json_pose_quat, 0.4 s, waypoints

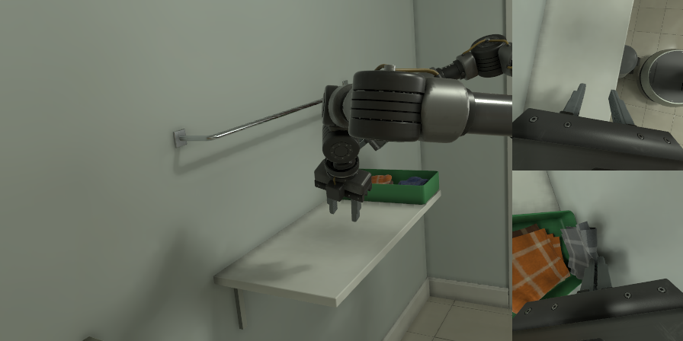R 791 -321 958, 78 7 -63, 63 0 78, 3. L 552 237 955, 23 -42 -88, -97 0 -26, 43. Base. Camera 41 1253 1339, 57 -79 -23, -82 -56 -12
{"right": {"position": [0.791, -0.321, 0.958], "rotation": [0.282, 0.625, 0.650, 0.327], "gripper": 0.003}, "left": {"position": [0.552, 0.237, 0.955], "rotation": [0.060, 0.666, -0.704, 0.240], "gripper": 0.043}, "base": [0.000, 0.000, 0.000]}

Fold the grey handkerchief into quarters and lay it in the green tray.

{"right": {"position": [0.774, -0.318, 0.945], "rotation": [0.295, 0.624, 0.646, 0.325], "gripper": 0.000}}
